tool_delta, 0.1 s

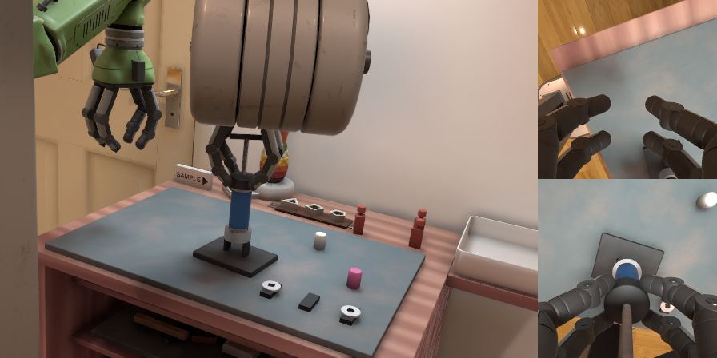R -10 276 855, 0 100 0, 98 0 -21, 21, tips 19 -18 146, 18 19 146, -18 20 146, -18 -21 147. L -215 257 927, 0 100 0, 71 0 71, 30, tips 19 23 146, 18 -23 147, -18 -23 146, -18 23 147. Base. Camera 429, 3 31 95, 99 -10 0

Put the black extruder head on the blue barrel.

R498500501500500459509t499493500i500506500m500506500r500495500 L500500499500500500501t500501500i500500500m500500500r500499499 B500500500
